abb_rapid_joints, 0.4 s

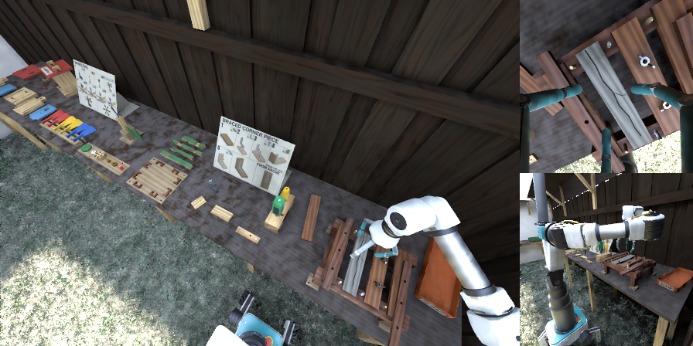R joints 103 50 -79 98 -85 104 19, 534 -196 191, 0 0 -100, -86 -51 0, 86, tips 0 -49 200, 43 25 199, -43 24 200. Torso joints 246. Base. Camera 159 28 988, 49 29 -82, 50 -87 -1
MoveAbsJ [102.8,49.6,-78.8,97.9,-84.7,104.4,18.9], vmax, fine, tool0;
g_MoveTo 86.0;
Set_thumb [0.0,-49.2,199.7];
Set_index [42.9,24.6,199.3];
Set_middle [-42.9,24.5,199.5];
Set_torso [245.6];
Set_base [0.0,0.0,0.0];

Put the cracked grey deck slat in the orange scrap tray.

MoveAbsJ [102.0,51.2,-80.3,101.1,-85.0,102.1,20.3], vmax, fine, tool0;
Set_thumb [0.0,-49.4,199.7];
Set_index [43.3,24.9,199.5];
Set_middle [-42.8,24.0,199.6];
Set_base [0.1,0.1,0.0];
